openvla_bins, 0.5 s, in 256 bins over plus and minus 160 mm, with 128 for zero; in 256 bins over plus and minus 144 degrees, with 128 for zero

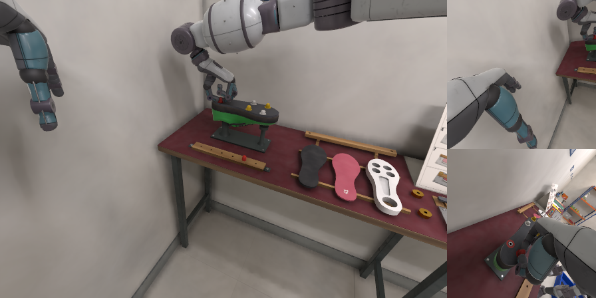R -11 -181 846, -4 82 57, 99 10 -7, 2, tips 24 42 133, 27 73 135, 9 55 79. L -299 -81 373, -4 82 58, 51 51 -69, 119, tips 21 13 152, 30 -130 154, 6 -130 154. Base. Camera 497, 4 -82 -58

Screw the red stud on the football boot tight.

131 126 129 129 104 111 11 127 122 130 127 132 129 128 128 128 128 128 128 128 128 128 255 128 128 128 128 128 128 128 128 128 128 128 128
